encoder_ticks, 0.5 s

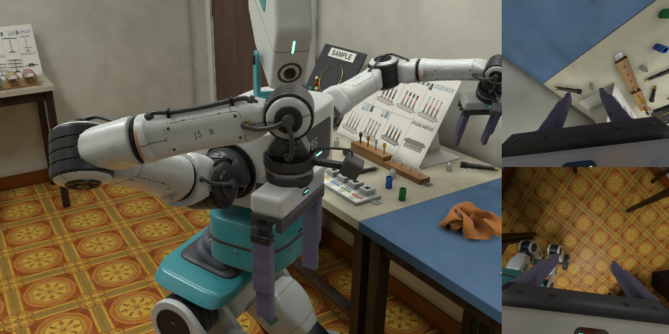R joints 13 118 11 112 126 -102 25, 306 -405 242, 0 0 -100, 0 -100 0, 128. L joints 136 78 -130 81 -104 110 -63, 353 649 130, -23 36 -91, -85 -53 1, 69. Torso joints 194. Base. Camera 628 -1027 718, -48 79 -39, 86 52 -2
2201,3393,2178,3317,3480,893,2329,128,3592,2932,572,2970,863,3297,1337,69,194,0,0,2048

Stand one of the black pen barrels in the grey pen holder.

2200,3393,2178,3316,3480,892,2329,128,3317,2773,571,2546,969,3141,1318,69,194,0,0,2048
